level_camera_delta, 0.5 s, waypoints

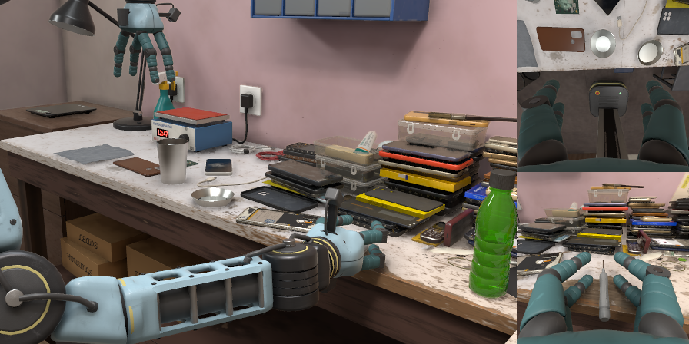R 158 326 800, 53 10 84, 85 -1 -53, 30, tips 19 -23 131, 19 23 131, -19 23 131, -19 -23 131. L -228 119 1134, 0 100 0, 71 0 -71, 112, tips 19 66 131, 19 -66 131, -19 -66 131, -19 66 131. Camera 1070, 0 27 96, 100 -1 0

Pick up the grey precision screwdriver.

R500506500500500500499t500500500i500500500m500500500r500500500 L500500500
